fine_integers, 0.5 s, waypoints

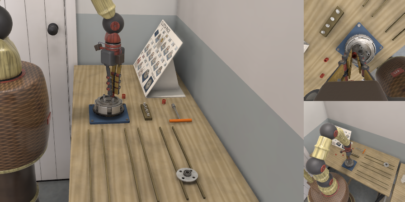R 447 84 925, 0 0 -100, -63 -77 0, 15. Base. Camera 469 -1273 1544, 10 89 -44, 100 -8 6
44686,8400,92540,-29587,10534,38,1467,0,0,0

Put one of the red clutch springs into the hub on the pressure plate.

44684,8406,91291,-29592,10536,42,1102,7,-12,-2
